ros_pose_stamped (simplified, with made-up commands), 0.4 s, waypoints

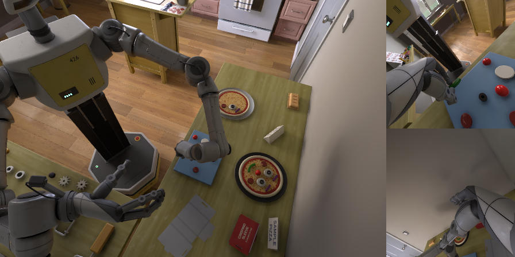R 708 -40 1345, -10 98 -17, 99 10 2, 104, tips 9 -10 133, 25 112 135, 7 113 135, -11 113 131. L 578 205 925, -2 0 -100, 98 18 -2, 0, tips 18 -39 122, 19 -63 124, 7 -47 76, -11 -43 68. Camera 917 -65 1831, -40 37 -84, 67 74 0
right_pose: {position: {x: 0.7084, y: -0.0396, z: 1.3447}, orientation: {x: -0.508, y: -0.571, z: -0.436, w: 0.474}}
right_gripper: {position: 0.1037}
right_thumb: {thumb_x: 0.0088, thumb_y: -0.0099, thumb_z: 0.1331}
right_index: {index_x: 0.0249, index_y: 0.1122, index_z: 0.1349}
right_middle: {middle_x: 0.0065, middle_y: 0.1127, middle_z: 0.1353}
right_ring: {ring_x: -0.0114, ring_y: 0.1131, ring_z: 0.1314}
left_pose: {position: {x: 0.5783, y: 0.2048, z: 0.9250}, orientation: {x: -0.640, y: -0.769, z: 0.007, w: 0.009}}
left_gripper: {position: 0.0000}
left_thumb: {thumb_x: 0.0178, thumb_y: -0.0390, thumb_z: 0.1223}
left_index: {index_x: 0.0188, index_y: -0.0625, index_z: 0.1236}
left_middle: {middle_x: 0.0070, middle_y: -0.0471, middle_z: 0.0761}
left_ring: {ring_x: -0.0107, ring_y: -0.0435, ring_z: 0.0681}

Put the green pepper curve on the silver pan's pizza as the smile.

right_pose: {position: {x: 0.7085, y: -0.0389, z: 1.3447}, orientation: {x: -0.509, y: -0.571, z: -0.436, w: 0.474}}
left_pose: {position: {x: 0.5581, y: 0.2767, z: 0.9362}, orientation: {x: -0.448, y: -0.894, z: 0.011, w: 0.005}}
left_thumb: {thumb_x: 0.0177, thumb_y: -0.0407, thumb_z: 0.1216}
left_index: {index_x: 0.0189, index_y: -0.0601, index_z: 0.1227}
left_middle: {middle_x: 0.0069, middle_y: -0.0471, middle_z: 0.0759}
left_ring: {ring_x: -0.0107, ring_y: -0.0435, ring_z: 0.0685}
